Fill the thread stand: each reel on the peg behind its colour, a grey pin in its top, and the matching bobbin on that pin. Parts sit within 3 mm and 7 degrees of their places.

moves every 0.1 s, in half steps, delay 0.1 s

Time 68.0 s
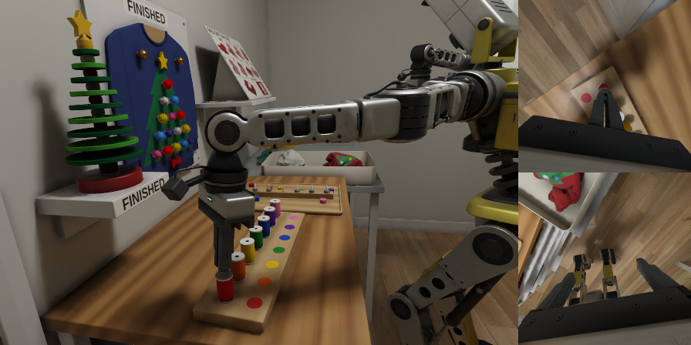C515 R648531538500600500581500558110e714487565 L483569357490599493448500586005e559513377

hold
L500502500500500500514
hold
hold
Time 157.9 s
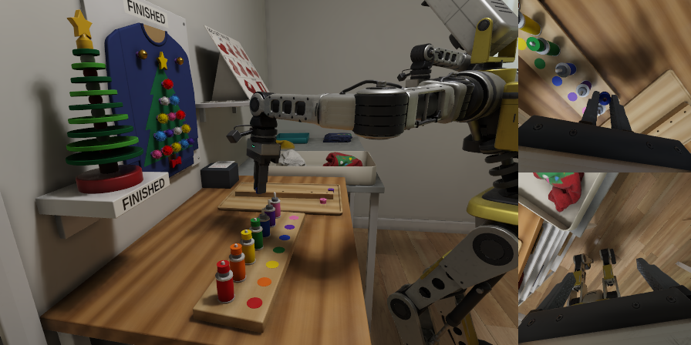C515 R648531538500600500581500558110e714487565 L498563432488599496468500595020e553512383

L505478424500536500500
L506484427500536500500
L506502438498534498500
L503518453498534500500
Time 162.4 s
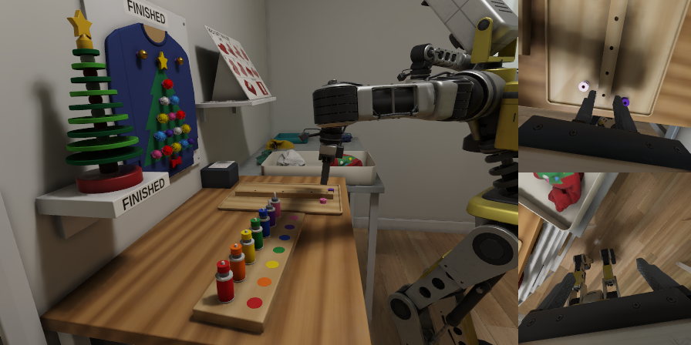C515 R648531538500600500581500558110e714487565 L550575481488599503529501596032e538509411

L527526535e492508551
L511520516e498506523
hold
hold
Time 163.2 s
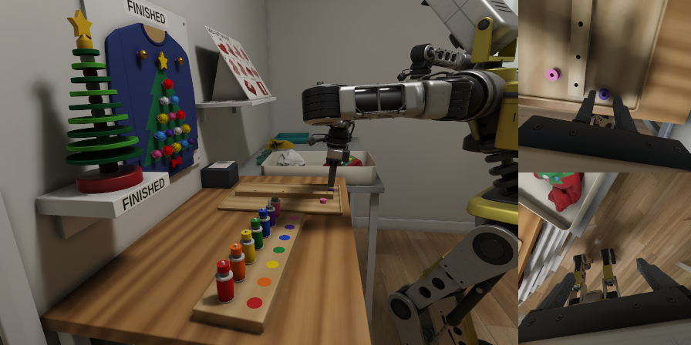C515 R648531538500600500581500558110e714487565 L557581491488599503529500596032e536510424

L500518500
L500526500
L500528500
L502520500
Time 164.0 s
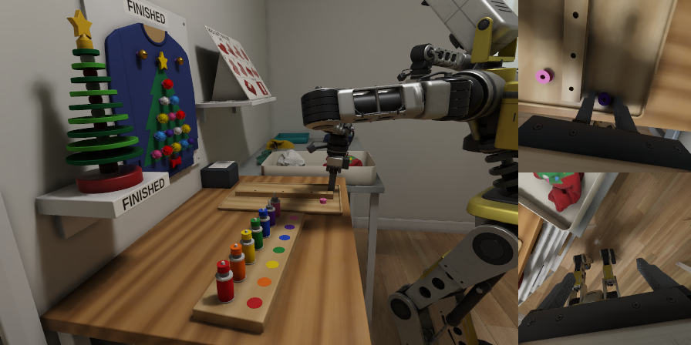C515 R648531538500600500581500558110e714487565 L557587491488599503529500596032e536512425

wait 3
L500500500500500500492
hold
hold
L500482500
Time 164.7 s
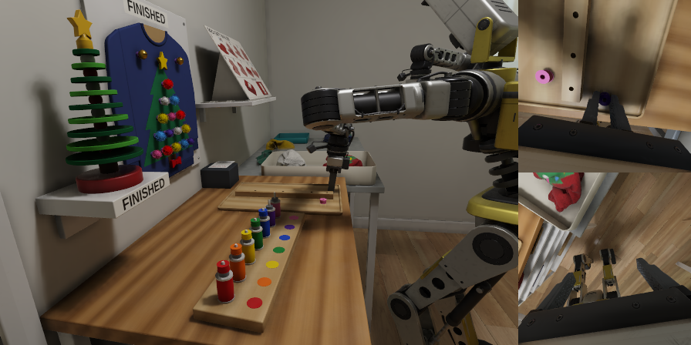C515 R648531538500600500581500558110e714487565 L557587491488599503529500596019e536512425

L497464496
L484448481
L468442461
L452450442
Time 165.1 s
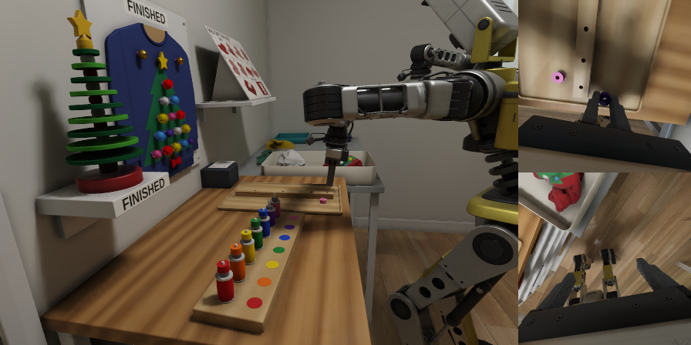C515 R648531538500600500581500558110e714487565 L555578488488599504529500596019e536510421

L441464430
L436474425
L436480423
L435480421
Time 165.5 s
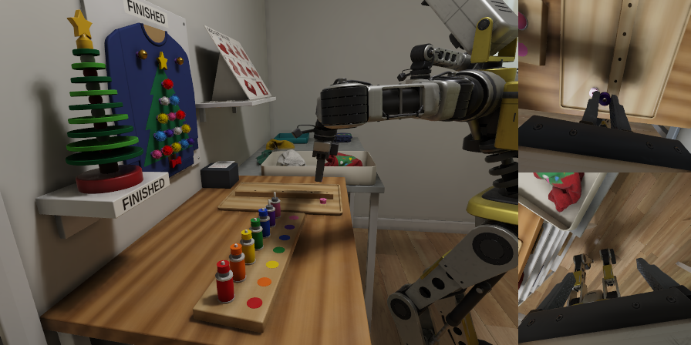C515 R648531538500600500581500558110e714487565 L542570472489599504529500596019e542510401

L435480421
L436480423e545514438
L436480423e543518449
L436480423e537514458
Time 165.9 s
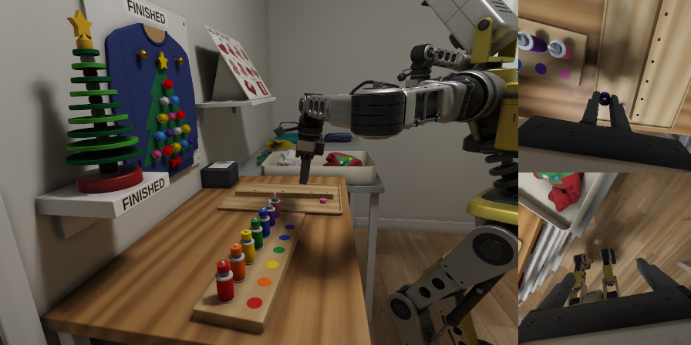C515 R648531538500600500581500558110e714487565 L528566454488599504529500596019e552512384

L434480423e532512467
L436482423
L436484425
L439490427
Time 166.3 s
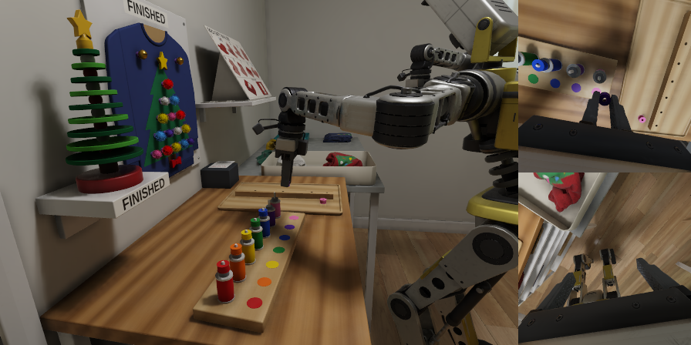C515 R648531538500600500581500558110e714487565 L513561437489599504529500596019e560515376

L444500436
L463514456
L482522479
L493516493e504508497
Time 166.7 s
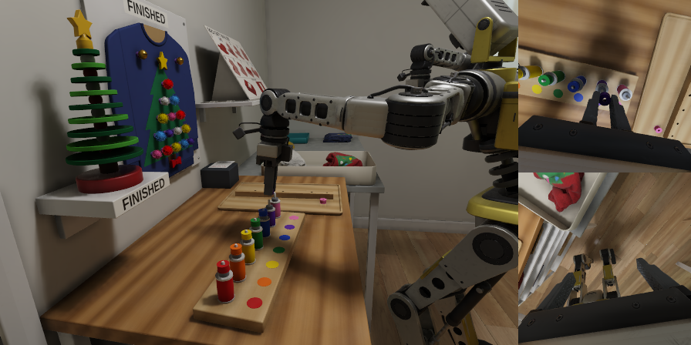C515 R648531537500600500581500558110e714487565 L504562425489599503529500596019e562515374

hold
hold
hold
L502504500
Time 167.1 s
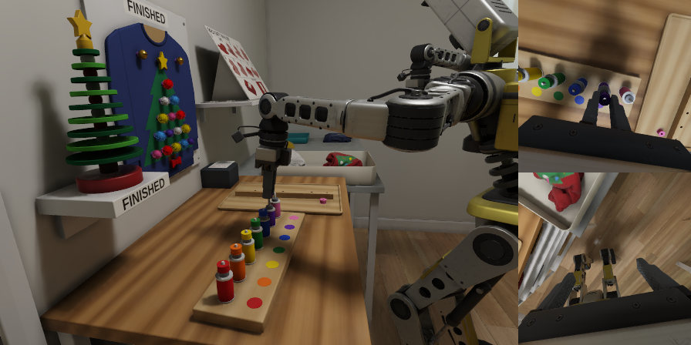C515 R648531538500600500581500558110e714487565 L503564424488599503529500596019e562516374

L502508500
L502514500
L500520500
L500522500
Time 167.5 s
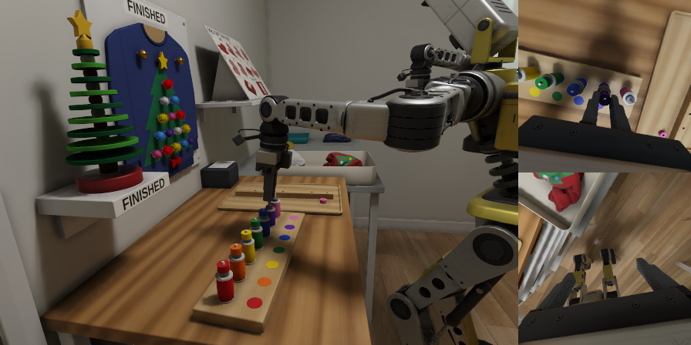C515 R648531538500600500581500558110e714487565 L503566424488599503529500596019e563516374

L500518500
L500510500
hold
hold
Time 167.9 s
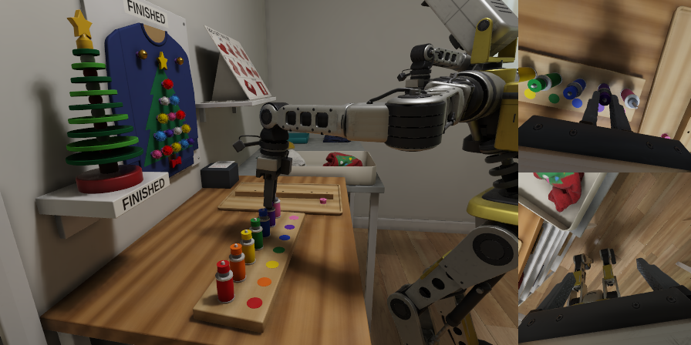C515 R648531538500600500581500558110e714487565 L503569424488599503529500596019e563516374

L500500500500500500513
hold
hold
hold
L500496500
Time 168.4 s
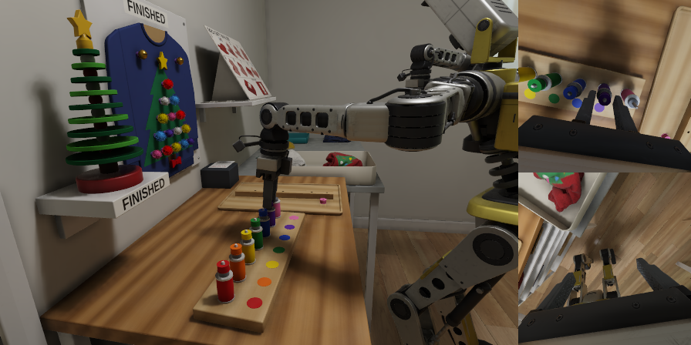C515 R648531538500600500581500558110e714487565 L503569424488599503529500596032e563516374

L500482500
L502462502
L513442512
L526434528500502500500
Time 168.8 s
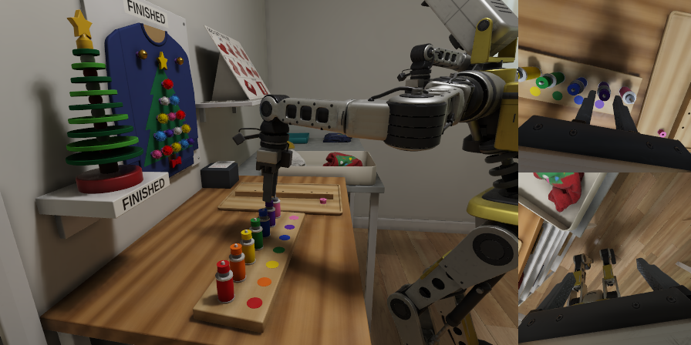C515 R648531538500600500581500558110e714487565 L504563425488599503529500596032e563516374

L546466548500512500500e495504505
L564506565500524498500e495508505
L569530572500532498500
L571540572500534500500
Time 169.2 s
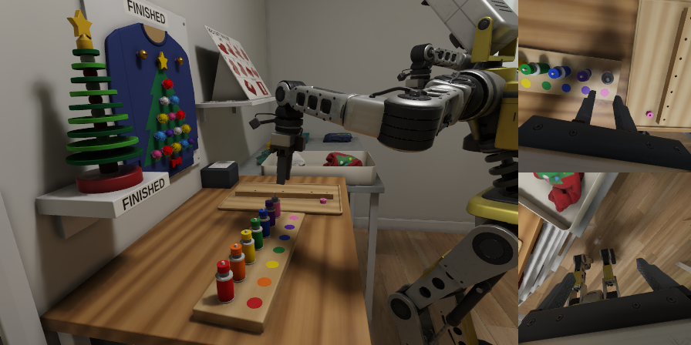C515 R648531537500600500581500558110e714487565 L515559436489599505541500591032e562516375

L571542570500536500500
L569542570502538500500
L569542570502538498500
L568542568500536498500
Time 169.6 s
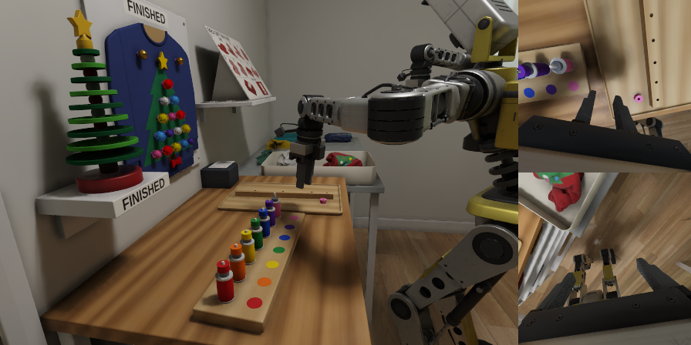C515 R648531538500600500581500558110e714487565 L530568452490599508565500576032e558514378

L566544564500536500500
L558544558502536500500
L541536541502532500500
L523528522500528500500
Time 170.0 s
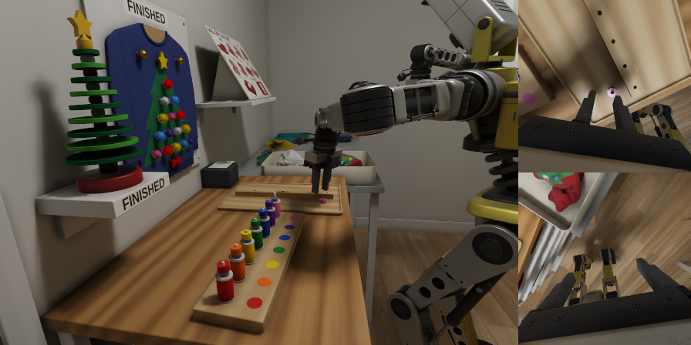C515 R648531538500600500581500558110e714487565 L544578466493599510583500555032e549511388

L510516510500516500500
hold
hold
hold
hold
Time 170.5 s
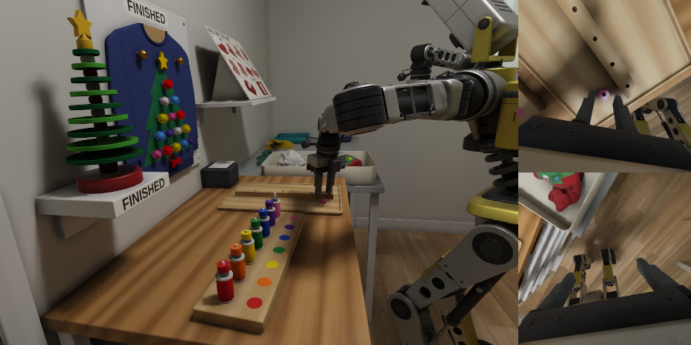C515 R648531538500600500581500558110e714487565 L546580468494599510588500547032e547511392

L498512498
L500524498
L500528500
L500526500
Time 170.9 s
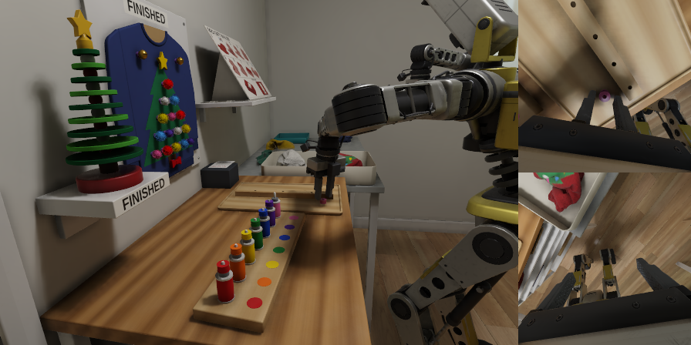C515 R648531538500600500581500558110e714487565 L546584468494599510588500547032e547512392

hold
L500504498
hold
L500500500500500500481
hold
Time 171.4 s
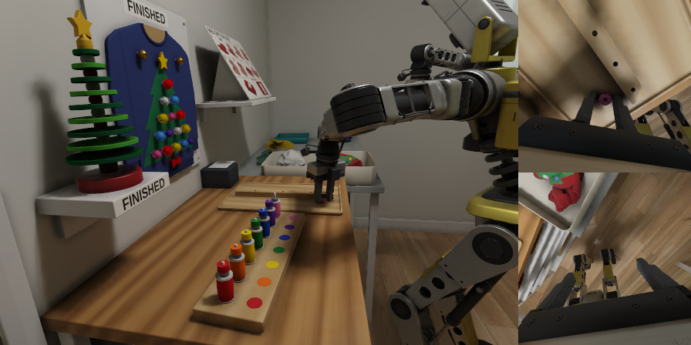C515 R648531538500600500581500558110e714487565 L546587468494599511588500547032e546512393

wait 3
L500500500500500500491
hold
hold
L498488498
L495474495
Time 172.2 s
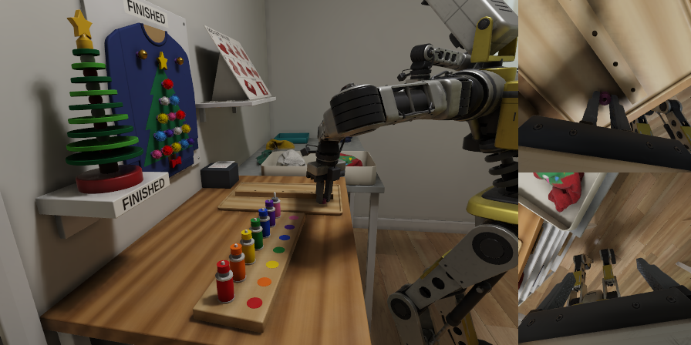C515 R648531538500600500581500558110e714487565 L546587468494599510588500547019e546512393

L480466483
L464462472
L450460463500488500500e531508459
L442460456500476500500e531512461
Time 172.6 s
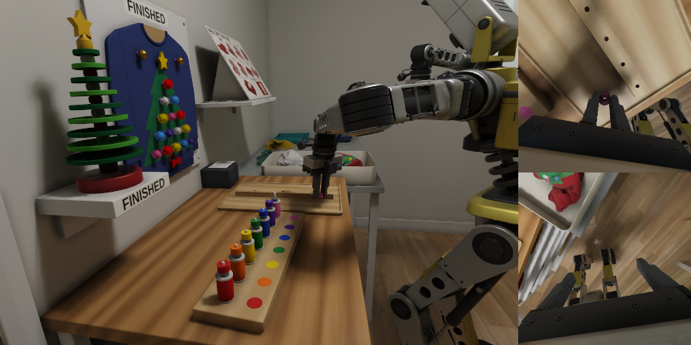C515 R648531538500600500581500558110e714487565 L541579464494599511588500547019e549511388

L440460453500470500500e526510468
L440462453500466500500e522504475
L438464453498464500500e517504480
L438464453498462500500e512506487
